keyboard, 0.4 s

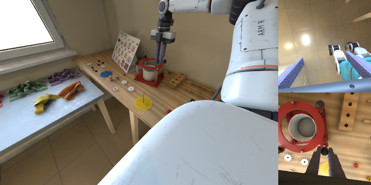R 128 260 578, 0 100 0, 70 0 -71, 21. L -323 158 -146, 0 100 0, 70 0 72, 128. Base. Head -46 43. Camera 466, 0 68 73, 100 0 0

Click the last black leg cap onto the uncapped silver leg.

R> d10 f11 w1 x20
